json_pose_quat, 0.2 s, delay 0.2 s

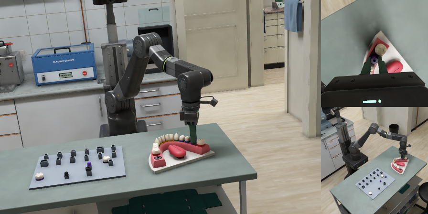R 656 279 944, -1 0 -100, 97 -26 -1, 20. Base. Camera 2191 44 1567, -95 7 -30, 10 99 -8
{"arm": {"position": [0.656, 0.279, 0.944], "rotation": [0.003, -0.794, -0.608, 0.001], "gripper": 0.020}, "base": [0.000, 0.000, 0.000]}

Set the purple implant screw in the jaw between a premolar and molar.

{"arm": {"position": [0.656, 0.279, 0.943], "rotation": [0.000, -0.868, -0.496, 0.004], "gripper": 0.017}}
